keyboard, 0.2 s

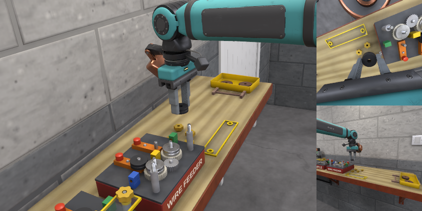R 29 340 719, 1 100 1, -61 1 -79, 40. Camera 1350, -4 42 91, 100 9 0

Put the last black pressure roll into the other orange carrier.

> a29 r1 s39 x39
